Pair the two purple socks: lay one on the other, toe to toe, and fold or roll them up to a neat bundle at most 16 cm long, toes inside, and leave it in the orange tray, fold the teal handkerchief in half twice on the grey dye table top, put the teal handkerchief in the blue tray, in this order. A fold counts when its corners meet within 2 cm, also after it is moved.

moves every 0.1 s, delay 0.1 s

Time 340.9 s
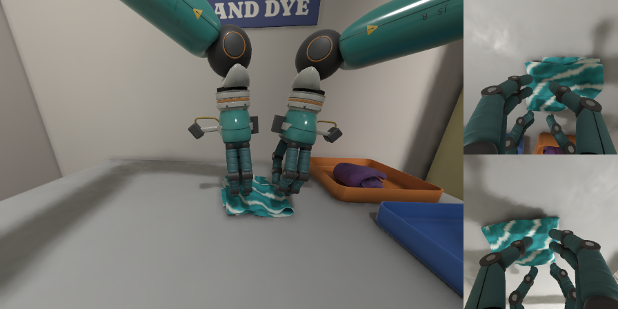C517 R526539323482598500505501400026t500478645i512521647m488521647e598464284 L506537322509600500497500600025t500522645i512479647m488479647e439441301 E506517

hold
hold
R500502500 L500502500
R500506500 L500506500
R500512500500501500500 L499512500
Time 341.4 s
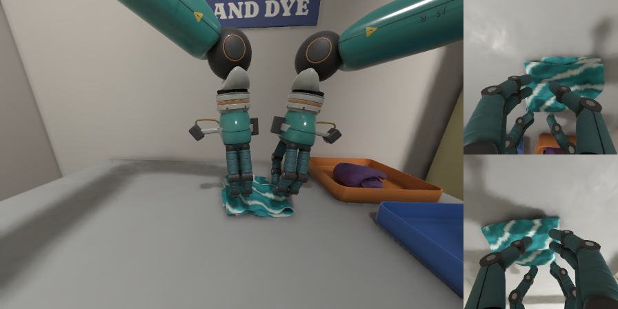C517 R526540323482598500504501400026t500478646i512521647m488521647e598464284 L506538322509600501496500600026t500522645i512479647m488479647e439442301 E506517

R500518500 L499516501501500500500
R500518500 L500517501
R500514500500500501500 L500513500
R500509500 L500509500
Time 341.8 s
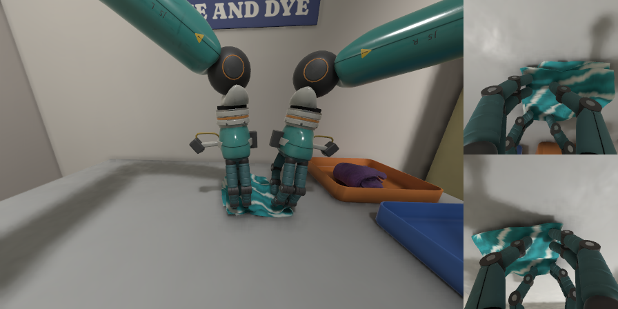C517 R526546323482598500504501400026t500478646i512520647m488521647e597467284 L506545322509600501496499600026t500522645i512479647m488479647e440445302 E506517

R500506500 L500506500
R500504501 L500504500
R500503500
Ri500501501 L500503500i500499500
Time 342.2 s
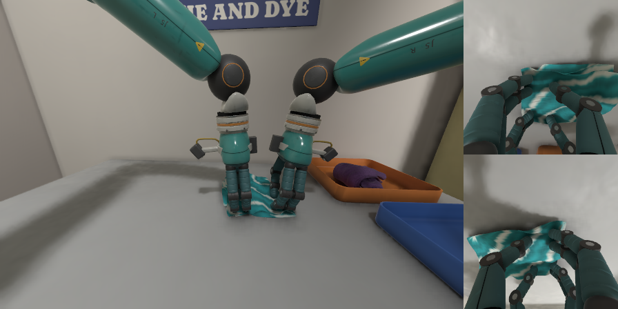C517 R526548323481598500504501400026t500478646i512520646m488521647e597469284 L506547322509600502496499600026t500522645i512480647m488479647e441447303 E506517

hold
Ri500502501
hold
Ri500503501
Rt500505500i500497501m500495500 Lt500495500i500504500m500505500
hold
R500502501t500505500m500495500 Lm500505500
R501502501t500505500i500496501m500495500 Lt500496500i500504501m500505500
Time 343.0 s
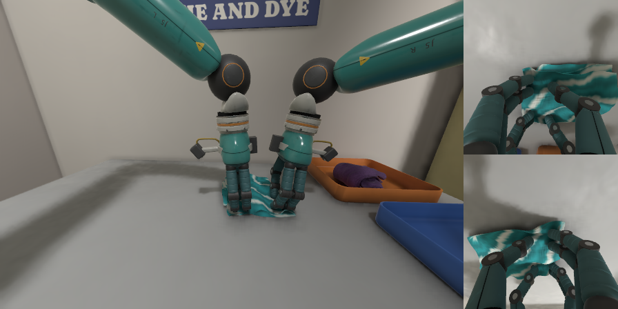C517 R526548323481598500504501400020t500481646i512518646m488518647e597469284 L506546322509600502496499600020t500519645i512482646m488482647e441447303 E506517

Rt500505500i500496500m500495500 Lt500496501m500505500
Rt500505500i500496500m500495500 Lt500496500i500504500m500506499
Rt500506500i500496500m500495500 Lt500495500i500505500m500506500
Rt500506500i500496501m500495500 Lt500494500i500505500m500505500
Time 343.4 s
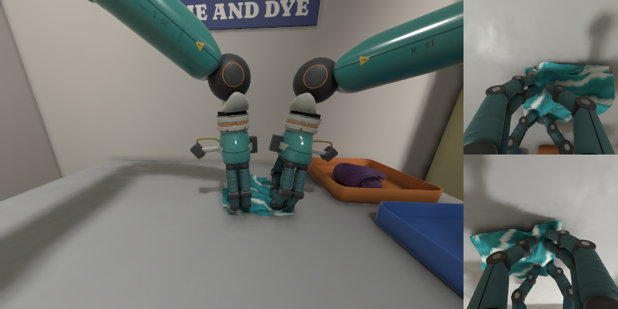C517 R526548323481598500504501400011t500486646i512514646m488512647e597469284 L506546322509600502496498600012t500515646i512485647m488488647e441447303 E506517

Rt500506500i500496501m500495500 Li500505500m500505500
Rt500506500i500495500m500495500 Lt500499500i500506500m500506500
Rt500506500i500494500m500494500 L499503500t500500499i500506499m500506499
Rt500506499i500494499m500494499 Li500506499m500507499
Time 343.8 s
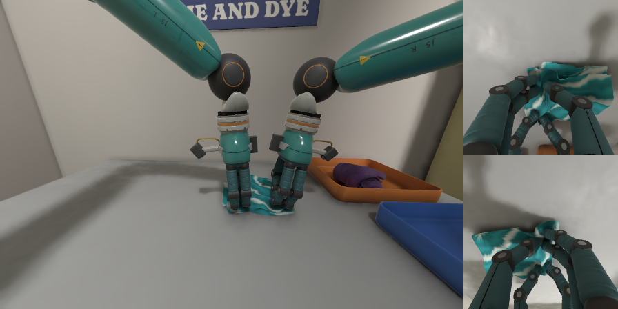C517 R526548323481598500503501400000t500492646i512511647m488507647e597469284 L506546322509600502496498600005t500512646i512489647m488492647e441447303 E506517

Rt500503499i500498499m500495499 Li500506499m500507499
Rt500509496i500493497m500492497
R501503501t500515492i500488495m500487494 Li500506500
Rt500519490i500485494m500484492
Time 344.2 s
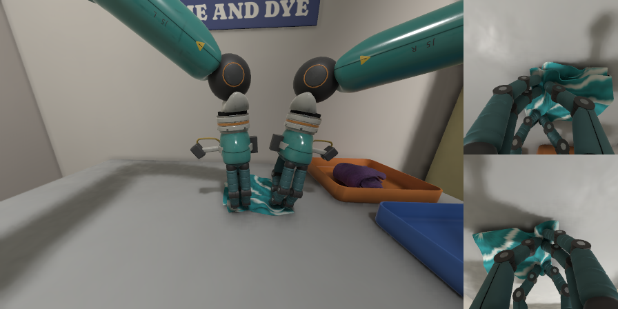C517 R526547323481598500503501400000t500493647i512511647m488507648e597469284 L506546322509600502496499600003t500515646i512493647m488496648e441447303 E506517

Lt500498500i500506500m500503499
R500502500 Lt500492498i500505498m500507497
L498503500t500486494i500509495m500512494
R500503500 Lt500481491i500512493m500516492
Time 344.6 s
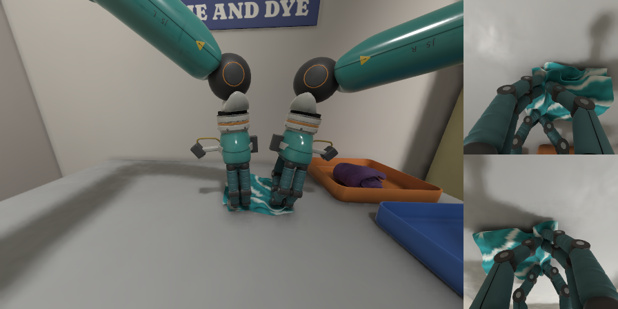C517 R526548323481598500503501400000t500494646i512509647m488507648e597469284 L506546322509600502497499600001t500515646i512497647m488497648e441446303 E506517

hold
L499502500
hold
hold
R501500501 L498499501
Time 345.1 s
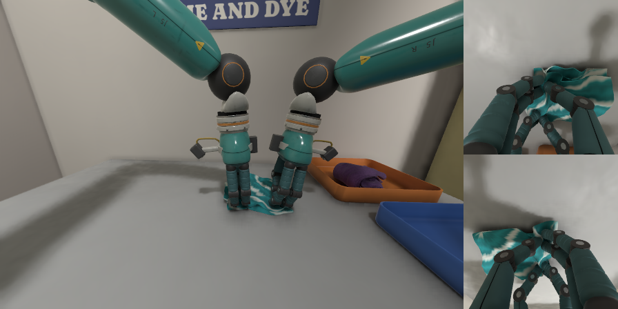C517 R526548323481598500503501400000t500494646i512509647m488507648e597469284 L506546322509600502496499600000t500513645i512497646m488498647e441447303 E506517

R501496502 L498495502500500501500
R501489503501500500500 L498488503
R501482504502500500500 L498482504501500501500
R501478505502500499500 L498477506502500500500
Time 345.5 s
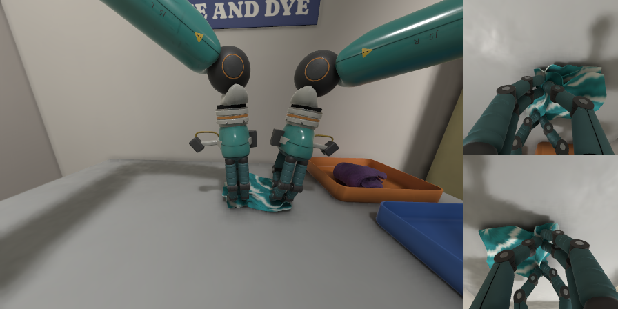C517 R526544324481598501503502400000t500494646i512508647m488507648e598468284 L505543323508600502496498600000t500512645i512498646m488499647e440445302 E506517

R501476507502500499500 L498475508502500500500
R500473511503500500500 L498473510503499501500
R500471513503500500500 L498471513503499501500
R500470513503500500500 L498471513503500500500
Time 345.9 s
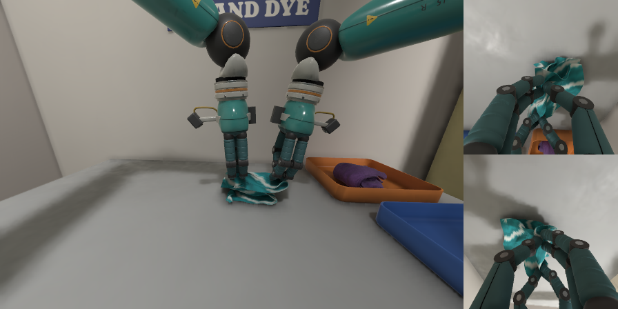C517 R526533328482598505504506400000t500494646i512508646m488507648e598462284 L505531327508600506496494600000t500512645i512498646m488499647e438439300 E506517

R499473511503500500500 L498474512503500500500
R500480508502500500500 L498480509502500500500
R501487506501500500500 L498487506501500500500
R500494504501500500500 L499494503
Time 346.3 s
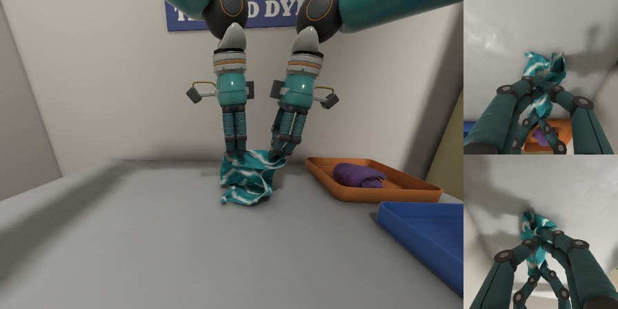C517 R526523332482598509504510401000t500494646i512508646m488507648e597457284 L504521331508599510496491599000t500512645i512498646m488499647e436434298 E506517

R500499501
hold
hold
hold
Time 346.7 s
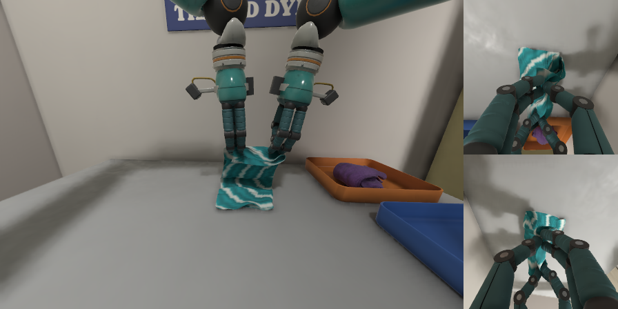C517 R526521333482598510504510401000t500494646i512508646m488507648e597456284 L504520332508599510496490599000t500512645i512498646m488499647e435433298 E506517

hold
hold
R501495499 L500494500501500500500
R501486498501500500500 L500486499502500500500
R500473497502500500500 L500474498503500501500
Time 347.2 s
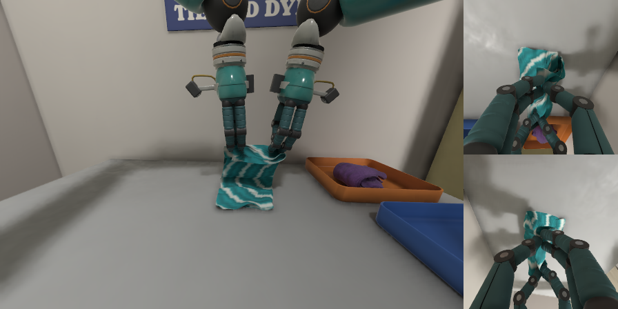C517 R526520333482598510504511401000t500494646i512508646m488507648e597456283 L504518332508599511496489599000t500512645i512498646m488499647e435433297 E506517

R500464496503500500500 L500465497504500501500
R501458495504500500500 L501458496504500500500e496474485
R501457493504500500500e505476491 L501457493504500500500e496475485
R501458487503500501500e506476489 L502458487503500500500e494478485
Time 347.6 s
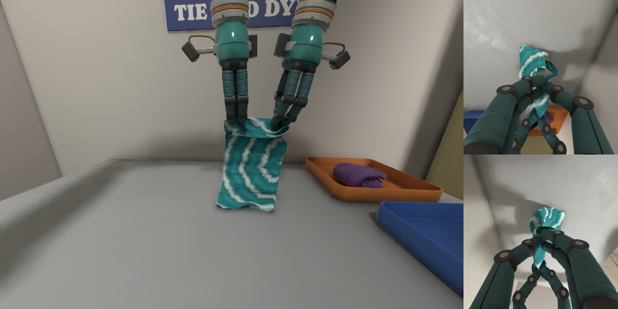C517 R526504331481597515504516401000t500494646i512508646m488507648e599449281 L504502331508598517496484599000t500512645i512498646m488499647e434424293 E506517

R501459482502500501500 L502459482503500500500
R502462477502500500500 L502462478
R502464474 L503463475502500500500
R503467472501500500500 L503467472
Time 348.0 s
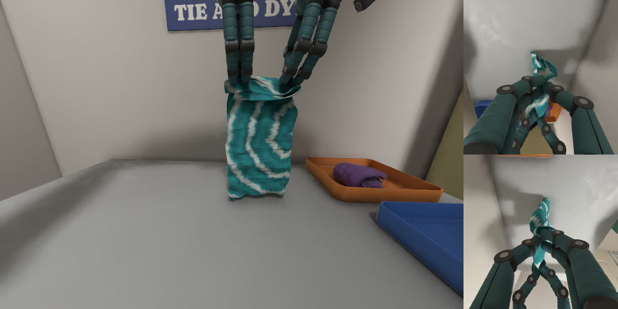C517 R527484321481596519503520402000t500494646i512507646m488507648e603437274 L505482321508597521496479598000t500512645i512498646m488499647e431413284 E506517

R503471473 L503471473
R502480479 L502480479
R501488486 L501488486e497500499
R500495493 L501495493e498504503
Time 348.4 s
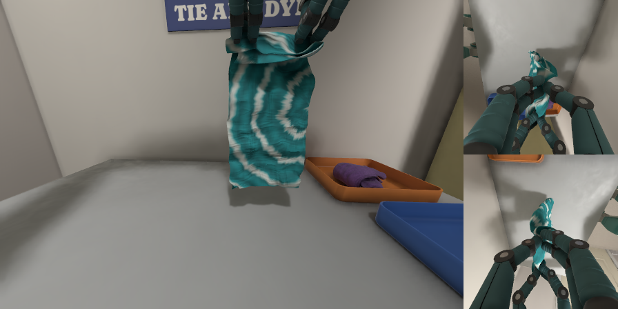C517 R528475313481596520503521402000t500494646i512507646m488507648e605433270 L506473312508597522496478598000t500512645i512498646m488499647e429408280 E506517

hold
hold
L500500500
hold
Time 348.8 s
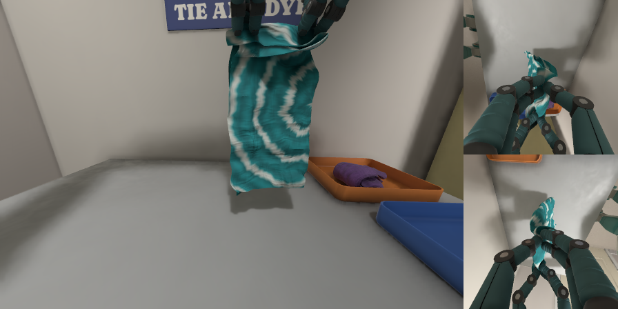C517 R528474311481596519503520402000t500494646i512507646m488507648e606432269 L506472311508597522496479598000t500512645i512498646m488499647e429409280 E506517

hold
hold
hold
hold
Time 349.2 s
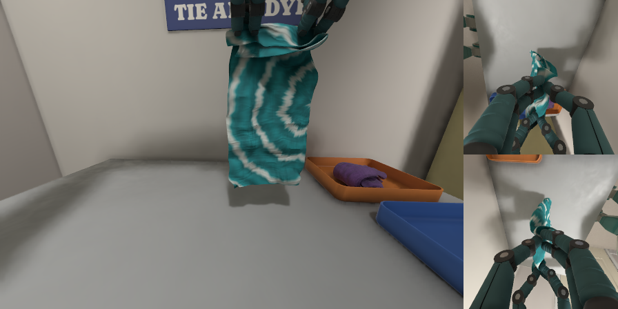C517 R528474311481596519503520402000t500494646i512507646m488507648e606433269 L506472311508597521496479598000t500512645i512498646m488499647e429409280 E506517

hold
hold
hold
hold
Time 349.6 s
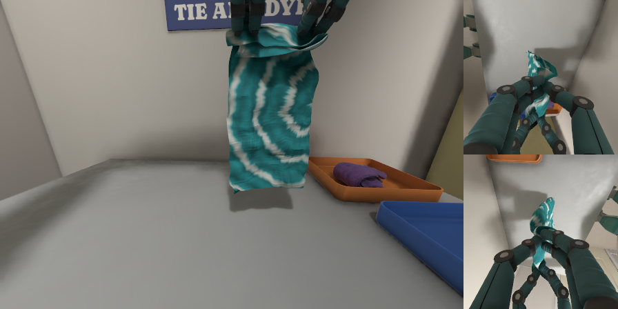C517 R528474311481596519503520402000t500494646i512507646m488507648e606433269 L506472311508597521496479598000t500512645i512498646m488499647e429409280 E506517

hold
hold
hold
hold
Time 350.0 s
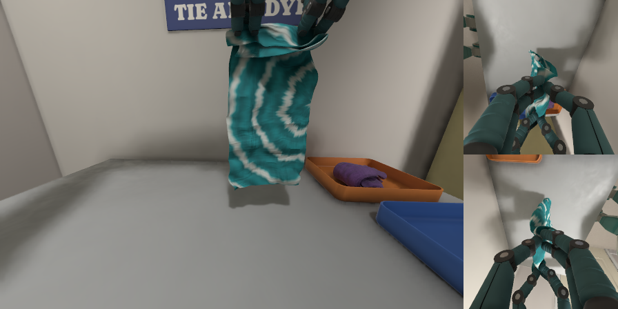C517 R528474311481596519503520402000t500494646i512507646m488507648e606433269 L506472311508597521496479598000t500512645i512498646m488499647e429409280 E506517

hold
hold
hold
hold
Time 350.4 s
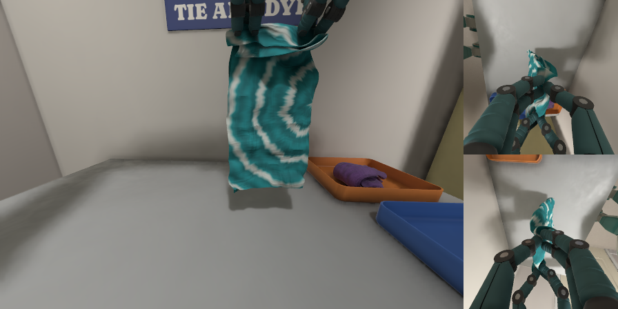C517 R528474311481596519503520402000t500494646i512507646m488507648e606433269 L506472311508597521496479598000t500512645i512498646m488499647e429409280 E506517

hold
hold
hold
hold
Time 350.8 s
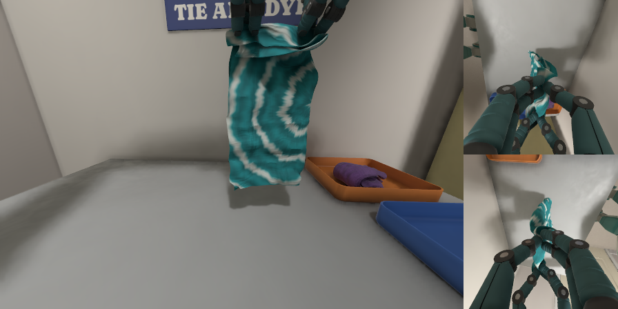C517 R528474311481596519503520402000t500494646i512507646m488507648e606433269 L506472311508597521496479598000t500512645i512498646m488499647e429409280 E506517

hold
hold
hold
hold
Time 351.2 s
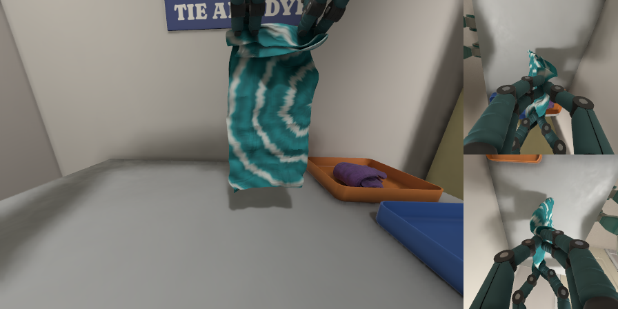C517 R528474311481596519503520402000t500494646i512507646m488507648e606433269 L506472311508597521496479598000t500512645i512498646m488499647e429409280 E506517

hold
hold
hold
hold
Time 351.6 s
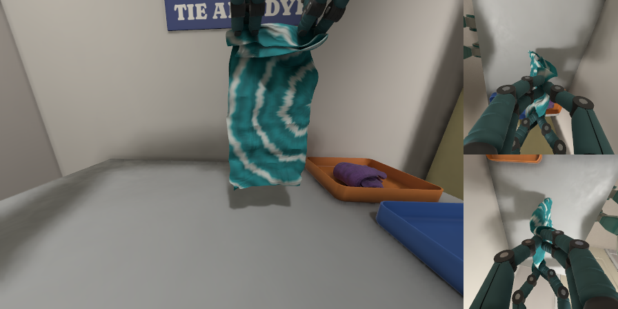C517 R528474311481596519503520402000t500494646i512507646m488507648e606433269 L506472311508597521496479598000t500512645i512498646m488499647e429409280 E506517

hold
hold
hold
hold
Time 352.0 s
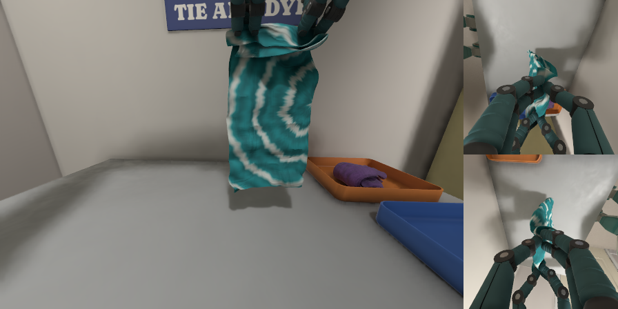C517 R528474311481596519503520402000t500494646i512507646m488507648e606433269 L506472311508597521496479598000t500512645i512498646m488499647e429409280 E506517

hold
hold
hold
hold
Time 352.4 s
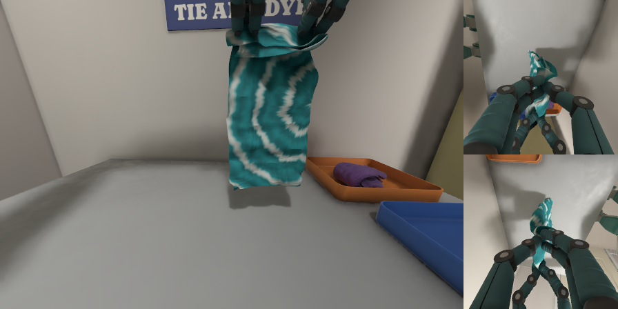C517 R528474311481596519503520402000t500494646i512507646m488507648e606433269 L506472311508597521496479598000t500512645i512498646m488499647e429409280 E506517

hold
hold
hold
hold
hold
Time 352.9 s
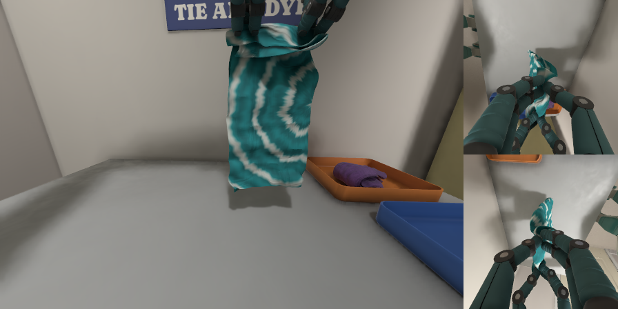C517 R528474311481596519503520402000t500494646i512507646m488507648e606433269 L506472311508597521496479598000t500512645i512498646m488499647e429409280 E506517

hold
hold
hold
B500503500
B500509500
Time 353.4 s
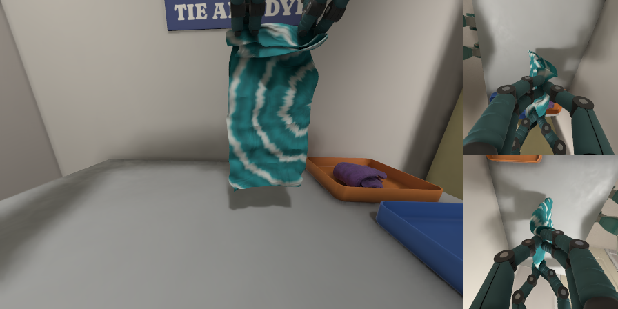C517 R528474311481596519503520402000t500494646i512507646m488507648e606433269 L506472311508597521496479598000t500512645i512498646m488499647e429409280 E506517

B499516500
B499521500
B499526500
B498529500
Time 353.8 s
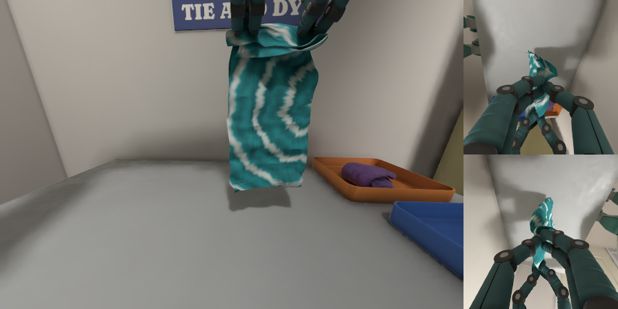C518 R524474311481596519504520402000t500494646i512507646m488507648e604433270 L503472310507597522495479598000t500512645i512498646m488499647e427409280 E506517

R500500500 B498532500
B499534500
B499535500
L499500501 B498535500
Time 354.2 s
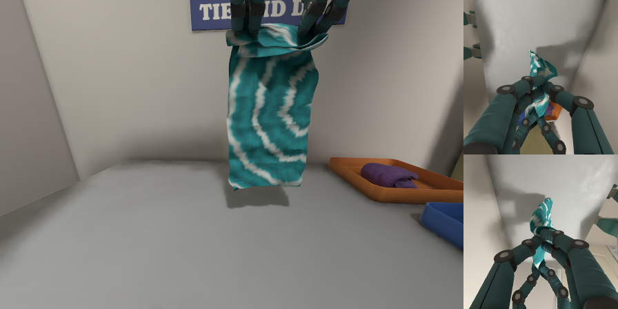C517 R528477310481596520502520402000t500494646i512507646m488507648e607436267 L506476309508597521497479598000t500512645i512498646m488499647e431412280 E506517

B498534500
B498531500
B499528500
B499524500
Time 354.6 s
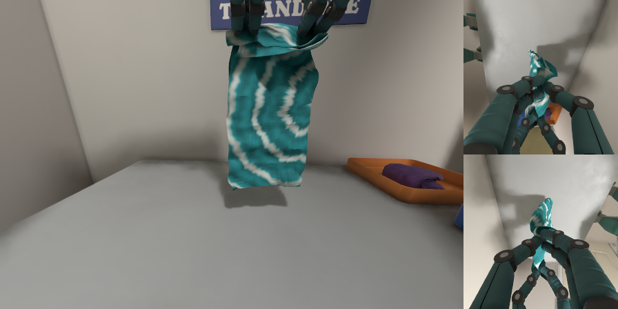C517 R525474308481596519503520402000t500494646i512507646m488507648e604433266 L503472308508597521497479598000t500512645i512498646m488499647e427409278 E506517

B499519500
B499514500
B500508500
hold
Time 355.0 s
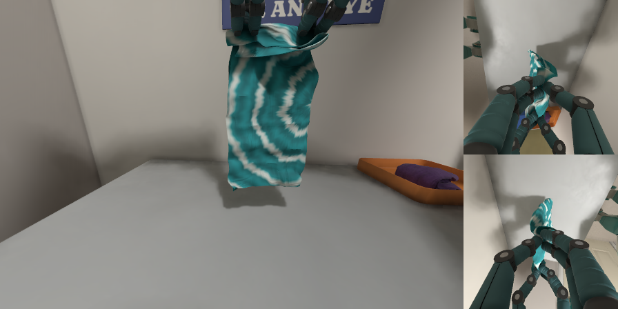C517 R526473312481596519503520402000t500494646i512507646m488507648e604432270 L504472311508597521496479598000t500512645i512498646m488499647e428409281 E506517

hold
hold
hold
hold
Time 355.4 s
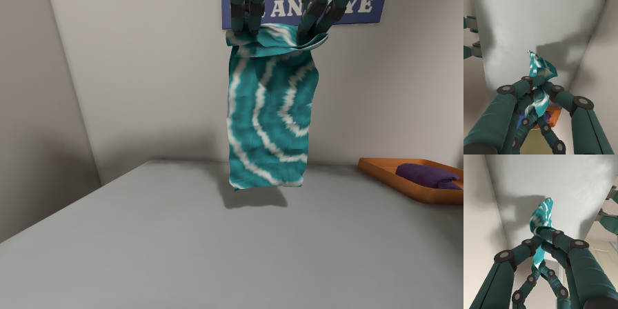C517 R526473312481596519503520402000t500494646i512507646m488507648e604432270 L505472311508597521496479598000t500512645i512498646m488499647e427409281 E506517

hold
hold
hold
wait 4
R503501495500502500500 L503501496500502500500
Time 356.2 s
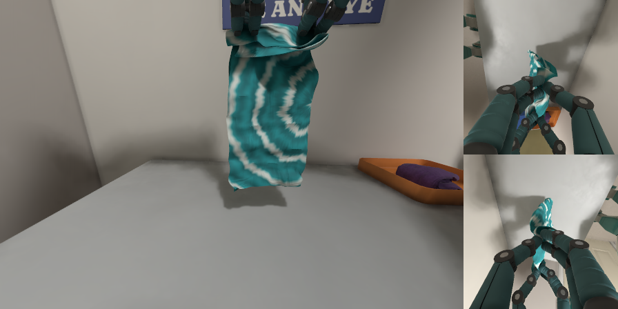C517 R526474311481596519502520402000t500494646i512507646m488507648e603433268 L504473311508597521497479598000t500512645i512498646m488499647e427409281 E506517

R506503488500505500500 L507503492500505500500
R511506478499509500500 L513506485499509500500
R516508470499512500500 L518508480498513500500
R519509465499514500500 L521509476498515500500
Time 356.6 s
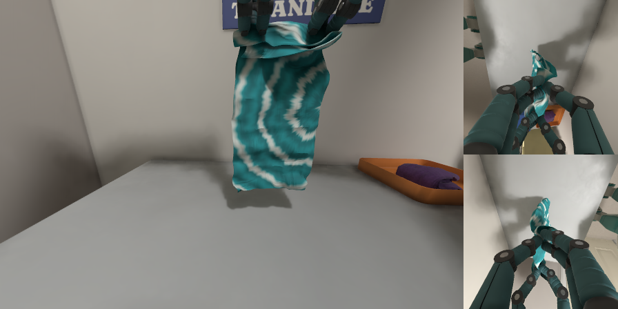C517 R528476306483596520495520402000t500494646i512507646m488507648e607432265 L507474307510597520504479598000t500512645i512498646m488499647e428409282 E506517

R519509464498515500500 L521509475499515500500
R518510466498515500500 L521510477499515500500
R517511470499514500500 L519511481499514500500
R514513481499510500500 L516513489499510500500
